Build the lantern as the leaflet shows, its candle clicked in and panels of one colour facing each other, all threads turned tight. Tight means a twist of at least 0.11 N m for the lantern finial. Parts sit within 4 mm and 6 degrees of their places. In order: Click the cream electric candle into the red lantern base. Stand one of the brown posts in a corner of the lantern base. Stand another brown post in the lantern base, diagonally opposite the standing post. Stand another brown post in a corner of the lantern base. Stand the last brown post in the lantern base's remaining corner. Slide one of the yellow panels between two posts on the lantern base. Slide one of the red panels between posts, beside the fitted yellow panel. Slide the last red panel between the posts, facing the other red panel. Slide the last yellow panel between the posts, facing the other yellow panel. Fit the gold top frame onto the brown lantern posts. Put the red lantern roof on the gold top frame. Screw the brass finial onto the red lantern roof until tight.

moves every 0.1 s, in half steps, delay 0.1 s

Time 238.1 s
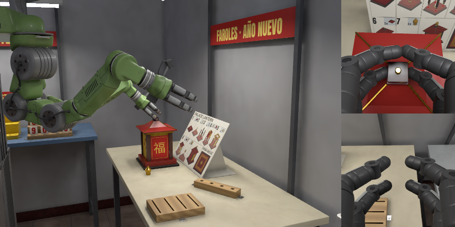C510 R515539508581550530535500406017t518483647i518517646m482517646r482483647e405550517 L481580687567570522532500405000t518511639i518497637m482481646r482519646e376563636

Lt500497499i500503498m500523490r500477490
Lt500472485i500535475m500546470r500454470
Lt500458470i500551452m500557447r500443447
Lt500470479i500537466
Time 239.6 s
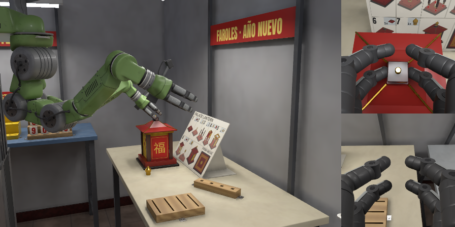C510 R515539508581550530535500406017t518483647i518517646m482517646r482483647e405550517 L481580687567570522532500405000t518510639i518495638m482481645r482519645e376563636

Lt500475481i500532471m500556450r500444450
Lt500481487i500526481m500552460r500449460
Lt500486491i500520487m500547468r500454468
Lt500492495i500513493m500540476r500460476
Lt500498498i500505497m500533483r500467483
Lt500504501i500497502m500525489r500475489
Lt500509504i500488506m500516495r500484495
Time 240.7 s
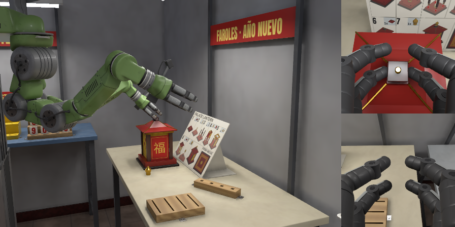C510 R515539508581550530535500406017t518483647i518517646m482517646r482483647e405550517 L481580687567570522532500405014t518517642i518487642m482481646r482519646e376563636

Lt500469477i500539463
Lt500477484i500530476m500554454r500446454
Lt500482489i500524484m500550464r500451464
Lt500488493i500517490m500544472r500456472
Lt500494496i500511494m500538479r500463479
Lt500499500i500503500m500530486r500470486
Lt500505503i500494504m500521492r500479492
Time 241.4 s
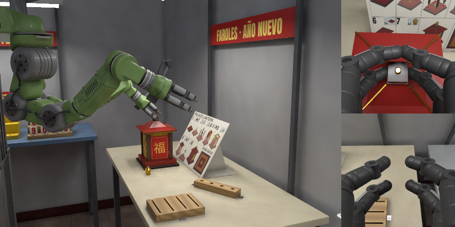C510 R515539508581550530535500406017t518483647i518517646m482517646r482483647e405550517 L481580687567570522532500405000t518508638i518498636m482481645r482518645e376563636

Lt500511504i500485507m500512496r500488496
Lt500516505i500479508m500503499r500497499
Lt500499500i500501500m500521492r500480492
Lt500475486i500532478m500544472r500456472
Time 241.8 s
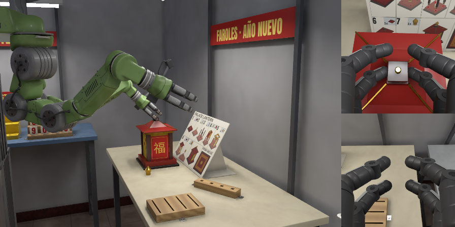C510 R515539508581550530535500406017t518483647i518517646m482517646r482483647e405550517 L481580687567570522532500405023t518521643i518483644m482480646r482520646e376563636

Lt500458470i500551452m500557447r500443447
Lt500469477i500539463
Lt500477484i500530476m500554454r500446454
Lt500482489i500524484m500550464r500451464
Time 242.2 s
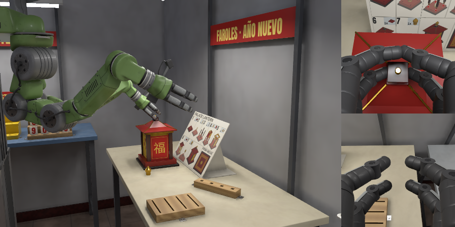C510 R515539508581550530535500406017t518483647i518517646m482517646r482483647e405550517 L481580687567571522532500405000t518507637i518498635m482482645r482518645e376563636

Lt500488493i500518489m500544472r500456472
Lt500493496i500511494m500537479r500463479
Lt500499499i500503499m500530486r500470486
Lt500505502i500494504m500521492r500479492
Lt500511504i500486507m500512496r500488496
Lt500516506i500479509m500503500r500497500
Lt500496499i500505498m500526489r500474489
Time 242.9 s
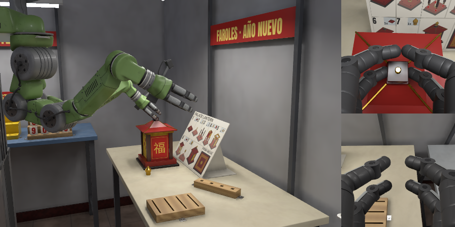C510 R515539508581550530535500406017t518483647i518517646m482517646r482483647e405550517 L481580687567570522532500405004t518513640i518493640m482481646r482519646e376563636

Lt500472484i500536473m500548467r500453467
Lt500459470i500550451m500557446r500443446
Lt500472479i500535466m500557447r500444448
Lt500478484i500528477m500554455r500446455
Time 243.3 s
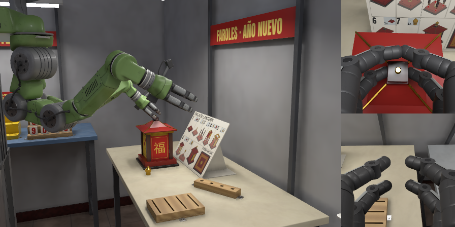C510 R515539508581550530535500406017t518483647i518517646m482517646r482483647e405550517 L481580687567570522532500405000t518507638i518499635m482482645r482518645e376563636

Lt500483489i500522484m500549464r500451464
Lt500489493i500516490m500544472r500457472
Lt500495497i500509496m500537480r500463480
Lt500501500i500501500m500529486r500471486
Lt500506503i500492504m500521492r500480492
Lt500512505i500484508m500511497r500489497
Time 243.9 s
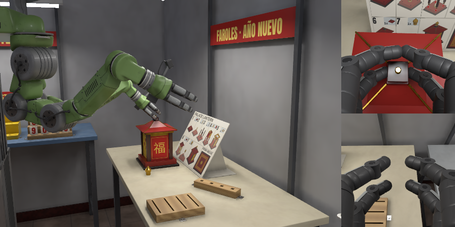C510 R515539508581550530535500406017t518483647i518517646m482517646r482483647e405550517 L481580687567570522532500405000t518510638i518498637m482481646r482519646e376563636

Lt500513505i500481508m500506498r500494498
Lt500490495i500513493m500533483r500467483
Lt500467479i500541466m500552459r500448460
Lt500461472i500548454m500557447r500443447
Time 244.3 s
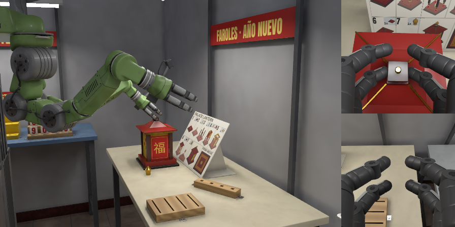C510 R515539508581550530535500406017t518483647i518517646m482517646r482483647e405550517 L481580687567570522532500405004t518513640i518492640m482481646r482519646e376563636

Lt500475481i500532470m500556449r500444449
Lt500481487i500526481m500552459r500448459
Lt500486491i500520487m500547467r500453468
Lt500492495i500513492m500541475r500459475
Lt500495497i500509495m500538479r500463479
Lt500507502i500494503m500522490r500478490
Lt500522507i500474510m500500499r500500499
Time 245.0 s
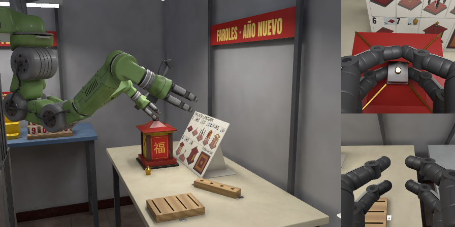C510 R515539508581550530535500406017t518483647i518517646m482517646r482483647e405550517 L481580687567570522532500405000t518509637i518498636m482481645r482519645e376563636

Lt500527508i500466511m500490501r500510501
Lt500520506i500473508m500489501r500511501
Lt500507502i500487502m500489501r500511501
Lt500499501i500498501m500495501r500504501
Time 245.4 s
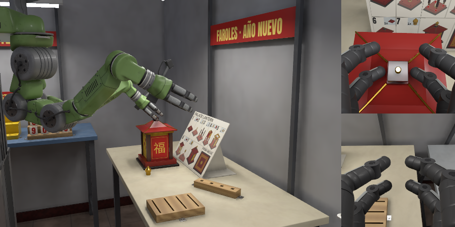C510 R515539508581550530535500406017t518483647i518517646m482517646r482483647e405550517 L481580687567570522532500405051t518535646i518467647m482473646r482527646e376563636

Li500501500m500499500
Lt500497500i500502500m500501500
Lt500498500i500502499r500499500
Lt500498500i500502500m500501500
Li500502500
Lt500499500i500502500
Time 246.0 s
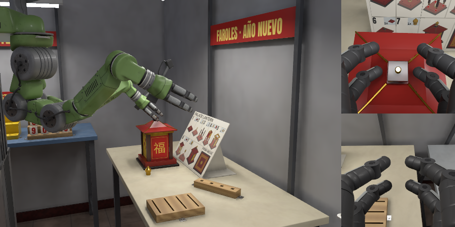C510 R515539508581550530535500406017t518483647i518517646m482517646r482483647e405550517 L481580687567570522532500405046t518531646i518469647m482470647r482530647e376563636

L497500499
Lt500499500
hold
Li500501500
hold
L497496499
L494476496
L489452492
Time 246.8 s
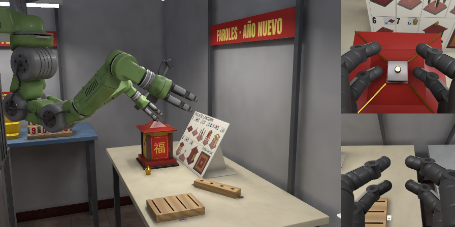C510 R515539508581550530535500406017t518483647i518517646m482517646r482483647e405550517 L481580687567570522532500405043t518530646i518470647m482471647r482530647e376563636

L484438474498498505500
L477438451497496508500t500499501i500501500m500501500r500499500e508478488
L475472428494492516500t500496499i500508498m500508498r500492498e505486478
L477514412490488527500t500499500i500501500m500501500r500499500
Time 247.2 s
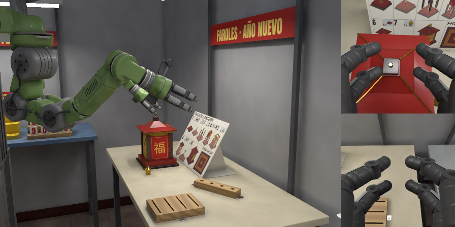C510 R515539508581550530534500406017t518483647i518517646m482517646r482483647e405550517 L478569682565572523533500406043t518530646i518471647m482471647r482529647e377559635

L478544406488486532500
L478554409486486531500
L477544407486486531500
L477528403485486529500
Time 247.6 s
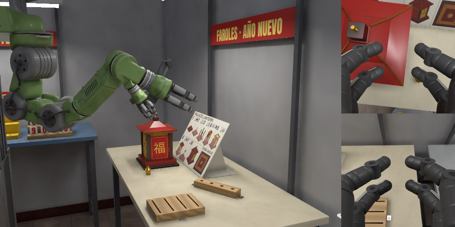C510 R515539508581550530534500406017t518483647i518517646m482517646r482483647e405550517 L473576663547585522542500409040t518528646i518472647m482472646r482528647e377557628

L477528403483486530500
L477542412483486530500
L483566435482486528500
L490590460480486529500
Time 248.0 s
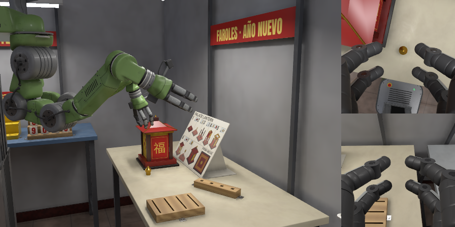C510 R515539508581550530534500406017t518483647i518517646m482517646r482483647e405550517 L468584642526595516551501414040t518528646i518472647m482472647r482528647e380552623

L496604482480486527500
Re500498500 L499608494481488525500e542516514
Re500496500 L498604501486492518500e532526512
Re500496500 L497598504491494509500e519532509
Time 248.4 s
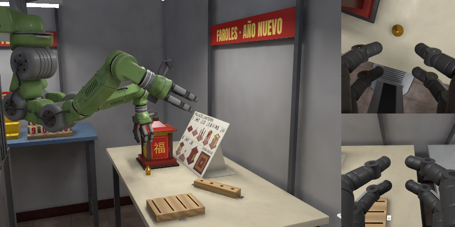C510 R515539508581550530535500406017t518483647i518517646m482517646r482483647e405549517 L466605636504600504560501420040t518528646i518472647m482472647r482528647e387552624

Re504506498 L496586502e504518505
L497576499
L496560500
L498546501
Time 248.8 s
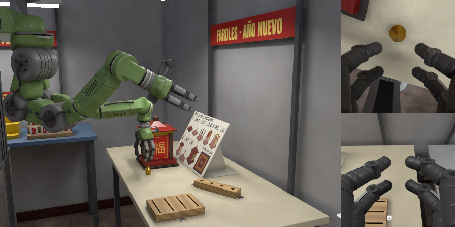C510 R515539508581550530534500406017t518483647i518517646m482517646r482483647e405550517 L466625636499600500562500421040t518528646i518472647m482472647r482528647e390557625

L499526503
L498508501500500500500
hold
hold
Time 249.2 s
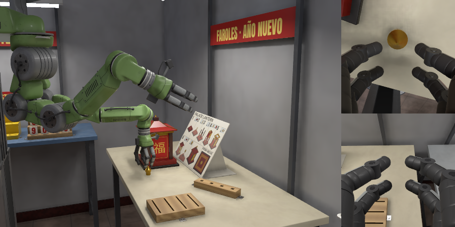C510 R515539508581550530535500406017t518483647i518517646m482517646r482483647e405550517 L466631636500600500562500421040t518528646i518472647m482472647r482528647e390559626

L498512501
L498526501501500497500
L496534502
L496532502
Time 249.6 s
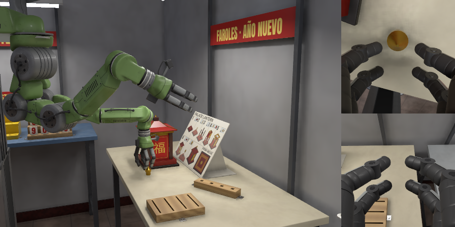C510 R515539508581550530535500406017t518483647i518517646m482517646r482483647e405550517 L466634636500600500562500421040t518528646i518472647m482472647r482528647e390560626

L499526503
L498518501
L498510501
hold
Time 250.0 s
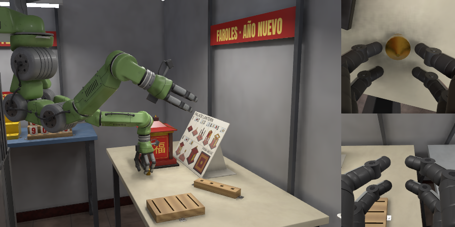C510 R515539508581550530535500406017t518483647i518517646m482517646r482483647e405550517 L466640637500600500562500421040t518528646i518472647m482472647r482528647e391562626

hold
L496498500t500498500i500503500m500503500r500497500
Lt500496500i500505500m500505500r500495500
Lt500496500i500505500r500495500e502516499
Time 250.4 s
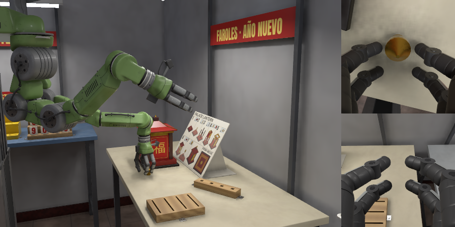C510 R515539508581550530535500406017t518483647i518517646m482517646r482483647e405550517 L466641637501600500562500421040t518528646i518472647m482472647r482528647e391562626

Lt500496500i500506500m500505500r500495500
Lt500496500i500506500m500505500r500495500
Lt500496500i500506500m500505500r500495500
Lt500501500i500500499m500505500r500495500
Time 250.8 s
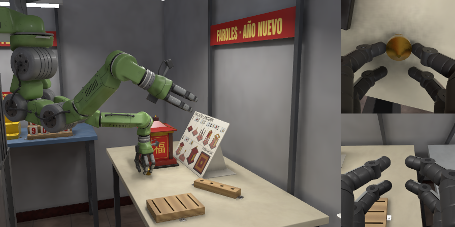C510 R515539508581550530535500406017t518483647i518517646m482517646r482483647e405550517 L466641637500600500562500421030t518523646i518478647m482478647r482522647e391563626

Li500500499m500505500r500495500
Lm500505500r500495500
Lm500505500r500495500
Lm500505500r500495500
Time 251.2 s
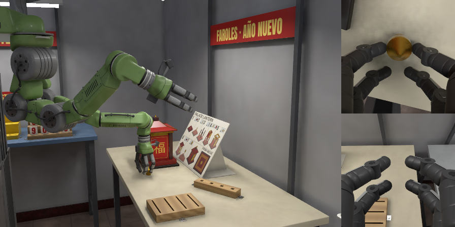C510 R515539508581550530535500406017t518483647i518517646m482517646r482483647e405550517 L466641637500600500562500421031t518525647i518478647m482484647r482516647e391563626

Lm500505500r500495500
Lm500505500r500495500
Lm500505500r500495500
Lm500505500r500494500
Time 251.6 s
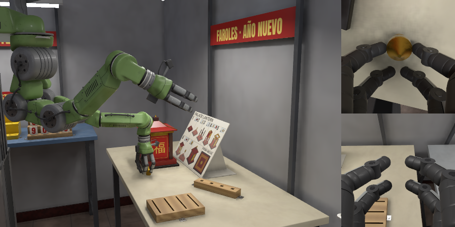C510 R515539508581550530535500406017t518483647i518517646m482517646r482483647e405550517 L466641637500600500562500421031t518525647i518478647m482490647r482510647e391563626

Li500501500m500501500r500499500
Lt500493498i500511497m500509495r500490495
Lt500486495i500521492m500518489r500482489
Lt500481493i500526488m500524485r500476485
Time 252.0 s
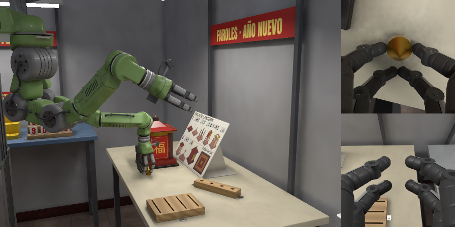C510 R515539508581550530535500406017t518483647i518517646m482517646r482483647e405550517 L466641637500600500562500421029t518524646i518479647m482493646r482506647e391563626

L498494501i500525489m500522487
L498488501m500522488r500477487
L498482501i500524490
L498476501
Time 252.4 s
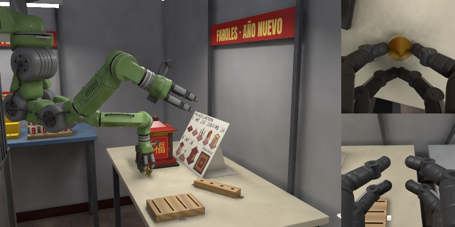C510 R515539508581550530535500406017t518483647i518517646m482517646r482483647e405550517 L466640637501600500562500421026t518523646i518481646m482495645r482505645e390563626

Re502498499 L498474501e500500500
L498476501
L496486500
hold
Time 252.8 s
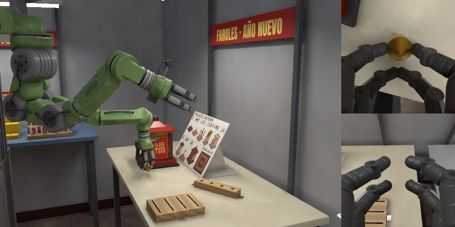C510 R515539508581550530535500406017t518483647i518517646m482517646r482483647e405550517 L466635637501600500562500421026t518523646i518481646m482495645r482505645e390562625

hold
hold
L498476501
L498452501
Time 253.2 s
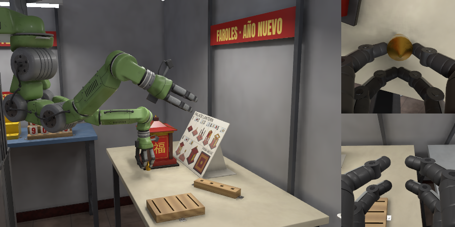C510 R515539508581550530535500406017t518483647i518517646m482517646r482483647e405550517 L466634637500600500562500421026t518523646i518481646m482495645r482505645e390562625

L498428501
L498416501
L498406501
L498400501
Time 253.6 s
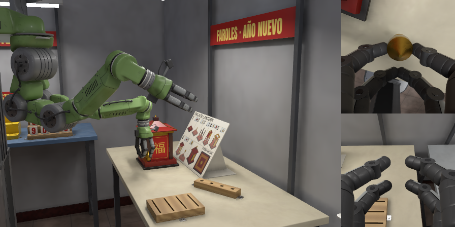C510 R515539508581550530535500406017t518483647i518517646m482517646r482483647e405550517 L466618637501600500562500421026t518523646i518481646m482495645r482505645e389557625

L499398503
L499400507
L500402520
L503408534
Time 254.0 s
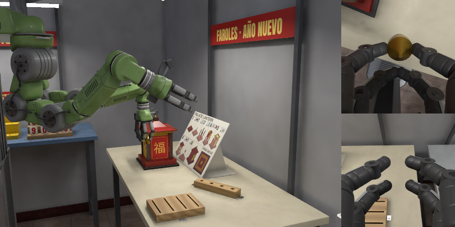C510 R515539508581550530535500406017t518483647i518517646m482517646r482483647e405550517 L466597637501600500562500421026t518523646i518481646m482495645r482505645e390548626

L510428559
L513452580
L514468593
L515470594
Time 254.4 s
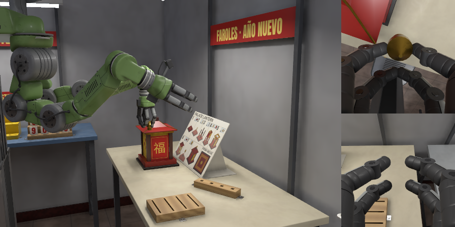C510 R515539508581550530535500406017t518483647i518517646m482517646r482483647e405550517 L469584651501600500562500421026t518523646i518481646m482495645r482505645e394538631

L513460589
L512448583
L510442575502500499500
L509442566
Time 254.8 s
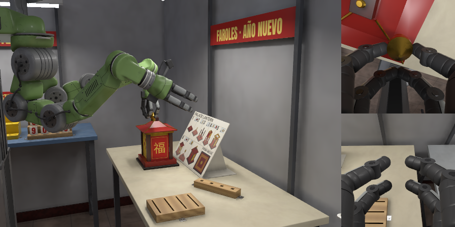C510 R515539508581550530535500406017t518483647i518517646m482517646r482483647e405550517 L472575670500600500562500421026t518523646i518481646m482495645r482505645e401530640

L508452560
L507468554
L504494538
L501514522
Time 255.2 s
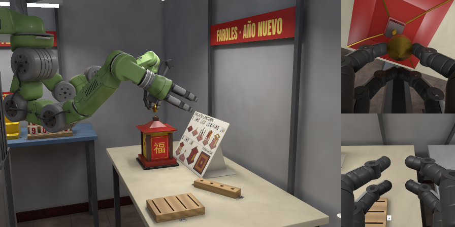C510 R515539508581550530535500406017t518483647i518517646m482517646r482483647e405550517 L474567682500600500562500421026t518523646i518481646m482495645r482505645e406521648

L498514510
hold
hold
hold
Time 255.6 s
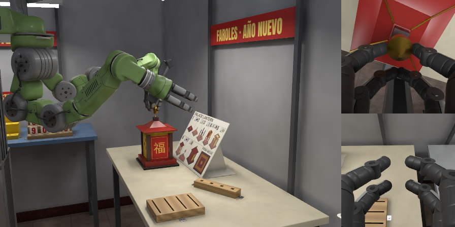C510 R515539508581550530535500406017t518483647i518517646m482517646r482483647e405550517 L475569684500600500562500421026t518523646i518481646m482495645r482505645e407523649

hold
L497502499
L496506497
L495506498
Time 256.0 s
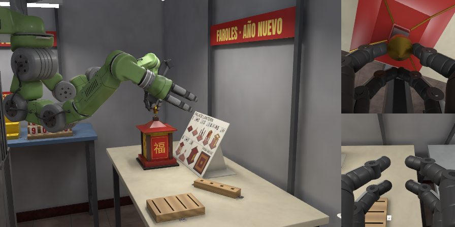C510 R515539508581550530535500406017t518483647i518517646m482517646r482483647e405550517 L475570684500600500562500421026t518523646i518481646m482495645r482505645e407523649

L495504498
L497504499
L497504499
hold
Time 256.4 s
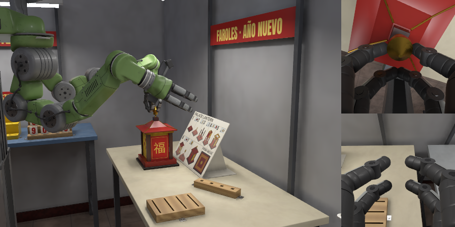C510 R515539508581550530535500406017t518483647i518517646m482517646r482483647e405550517 L474571684500600500562500421026t518523646i518481646m482495645r482505645e407524649

hold
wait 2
L497500499
L497502499
L497504499
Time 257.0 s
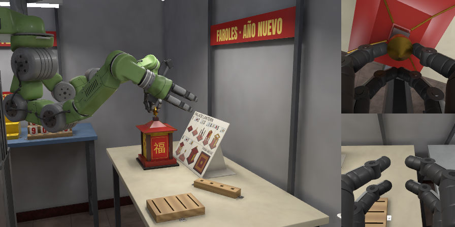C510 R515539508581550530535500406017t518483647i518517646m482517646r482483647e405550517 L474572684500600500562500421026t518523646i518481646m482495645r482505645e407524649

L498504501
L498506501
L497506499
L496504500
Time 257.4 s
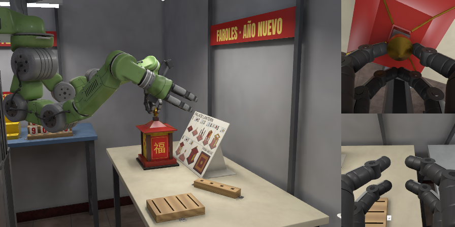C510 R515539508581550530535500406017t518483647i518517646m482517646r482483647e405550517 L475573684500600500562500422026t518523646i518481646m482495645r482505645e407525649

L496502500
hold
hold
L494500505500544500500
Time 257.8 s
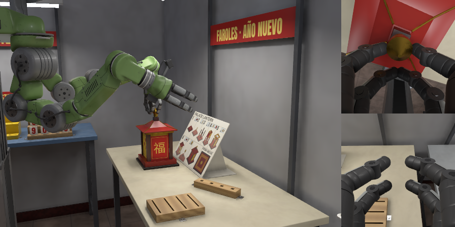C510 R515539508581550530535500406017t518483647i518517646m482517646r482483647e405550517 L475574684501600500562500421026t518522646i518480646m482495645r482505645e406526649

L492500512500588500500
L494500516500606500500
L497500517501608502500
L499500516501608502500
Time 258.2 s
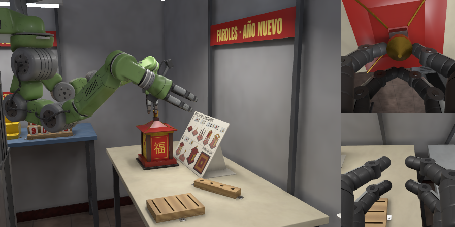C510 R515539508581550530535500406017t518483647i518517646m482517646r482483647e405550517 L474574686501600500506500400026t518522646i518480646m482495645r482505645e407528650

L502500514500608500500
L506500513500608500500
L508500512500610500500
L511500508500610500500
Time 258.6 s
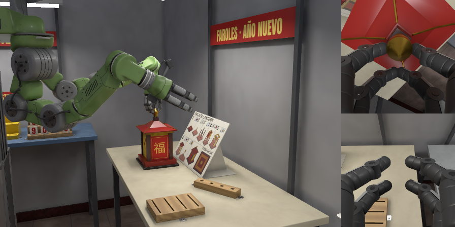C510 R515539508581550530535500406017t518483647i518517646m482517646r482483647e405550517 L475574690500600500433500426026t518522646i518480646m482495645r482505645e409530653

L512502508502608499500
L514502502502608499500
L514500498500608500500
L514500496500608500500
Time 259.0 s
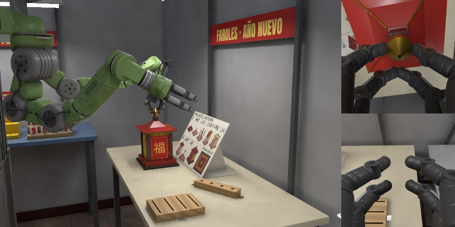C510 R515539508581550530535500406017t518483647i518517646m482517646r482483647e405550517 L478574691500600500400500497026t518522646i518480646m482495645r482505645e413531655

L513502494500608500500
L511500490500608500500
L509500487500608500500
L506502484502608499500
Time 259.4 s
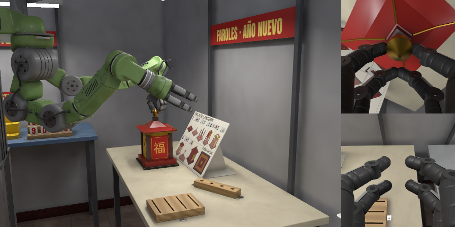C510 R515539508581550530534500406017t518483647i518517646m482517646r482483647e405550517 L482574690499600499428500569026t518522646i518480646m482495645r482505645e416532655

L503500483501610497500
L499500483500608500500e501506493
L496502482500608500500
L492502482500608500500
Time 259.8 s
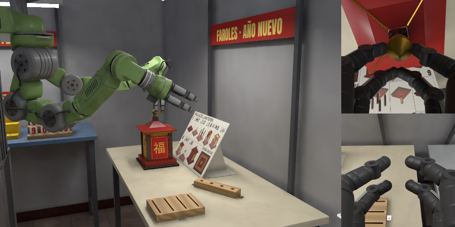C510 R515539508581550530535500406017t518483647i518517646m482517646r482483647e405550517 L483574686499600500499500600026t518522646i518480646m482495645r482505645e417534654

L488500484500608500500
L487502486500608500500
L485502487500608500500
L482500491498608501500
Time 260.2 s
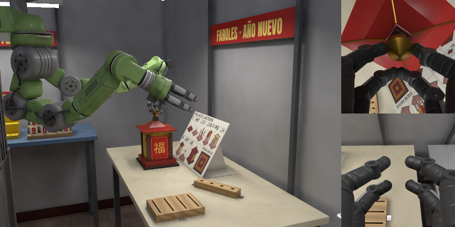C510 R515539508581550530535500406017t518483647i518517646m482517646r482483647e405549517 L482574683500600501571499571026t518522646i518480646m482495645r482505645e416538652

L480500494498610501500
L477502498500608500500
L479500499500600500500
L486500502500564500500
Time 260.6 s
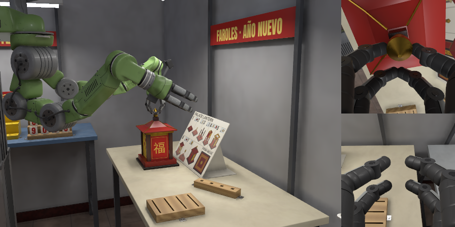C510 R515539508581550530535500406017t518483647i518517646m482517646r482483647e405549517 L478574682500600501600500499026t518522646i518480646m482495645r482505645e414540650

L492500502498524501500
hold
L497500499500500500500
hold
